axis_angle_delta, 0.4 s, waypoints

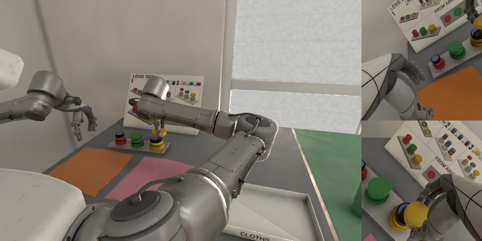R 684 -93 957, 2 0 -100, 99 11 2, 51, tips 12 12 134, 26 80 135, 6 80 135, -11 47 60. L 565 161 993, 0 0 -100, -100 0 0, 60, tips 12 -13 134, 26 -89 136, 7 -89 135, -11 -43 71. Base. Camera -78 -308 1338, 91 14 -40, 15 -99 -2

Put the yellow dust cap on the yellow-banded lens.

right position: 0.1 1.6 -1.2; rotation: 0.00 -0.08 1.00 0.8; gripper: 3.6; thumb: 0.3 3.7 -0.8; index: -0.2 -1.7 -0.4; middle: 0.0 -1.6 -0.5; ring: 0.0 0.0 0.0
left position: 0.0 0.0 0.0; rotation: -0.89 0.42 -0.20 0.1; gripper: 6.0; thumb: -0.1 0.0 0.0; index: 0.0 0.0 0.0; middle: 0.0 0.0 0.0; ring: 0.0 0.0 0.0
base: 0.0 0.0 0.0
